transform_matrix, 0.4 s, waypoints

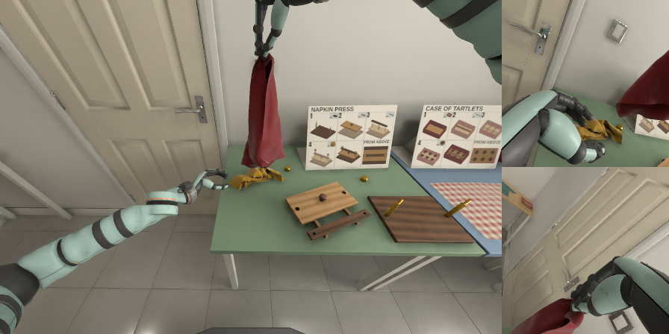R 544 -19 523, 24 25 -94, 66 67 34, 0, tips 12 31 106, 20 39 105, 6 41 107. L 542 88 156, 20 -92 -34, -98 -21 0, 34, tips 13 -16 104, 20 -62 105, 5 -63 105. Base. Head 0 34. Camera 151 1 570, 74 0 -67, 0 -100 0
right matrix: -0.712 0.661 0.238 0.544 0.702 0.667 0.249 -0.019 0.006 0.344 -0.939 0.523; gripper: 0.000; thumb: 0.012 0.031 0.106; index: 0.020 0.039 0.105; middle: 0.006 0.041 0.107
left matrix: 0.072 -0.977 0.200 0.542 -0.328 -0.213 -0.920 0.088 0.942 0.001 -0.336 0.156; gripper: 0.034; thumb: 0.013 -0.016 0.104; index: 0.020 -0.062 0.105; middle: 0.005 -0.063 0.105
base: 0.000 0.000 0.000
head: 0.001 0.599

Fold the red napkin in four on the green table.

right matrix: -0.712 0.660 0.239 0.544 0.702 0.667 0.248 -0.019 0.005 0.345 -0.939 0.524; thumb: 0.013 0.044 0.102; index: 0.018 0.035 0.103; middle: 0.005 0.035 0.104
left matrix: 0.010 -0.999 0.030 0.602 -0.283 -0.032 -0.959 0.030 0.959 0.001 -0.283 0.128
head: 0.001 0.596
